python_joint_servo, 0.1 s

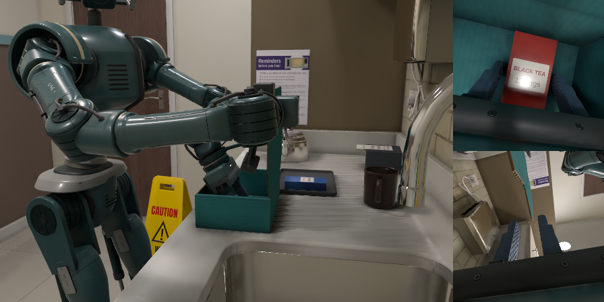R joints 59 40 -38 52 -36 95 97, 555 -234 271, -6 100 1, -100 -6 -2, 28. L joints 68 -10 -94 74 -142 85 92, 481 -128 20, 52 5 -85, 7 -100 -1, 71. Torso joints 475. Base. Camera 685 -973 336, -28 94 -20, 96 28 0
right.servo_j([1.036, 0.696, -0.657, 0.908, -0.634, 1.654, 1.692])
right.gripper.move(0.028)
left.servo_j([1.192, -0.167, -1.644, 1.289, -2.478, 1.482, 1.613])
left.gripper.move(0.071)
torso.move(0.475)
base.move(0.000, 0.000, 0.000)

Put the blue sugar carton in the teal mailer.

left.servo_j([1.203, -0.165, -1.635, 1.301, -2.470, 1.495, 1.612])
